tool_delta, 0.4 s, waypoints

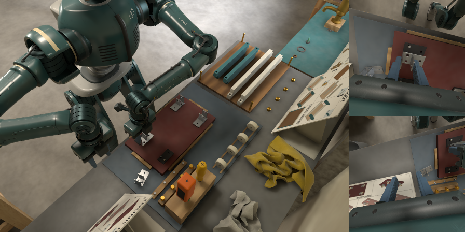R -211 764 391, 0 100 0, 65 0 76, 44. L -102 883 542, -1 100 0, 65 0 76, 28. Base. Camera 963, 2 81 59, 100 -2 0

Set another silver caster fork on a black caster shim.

R500500500 L519501505500500500491 B500500500
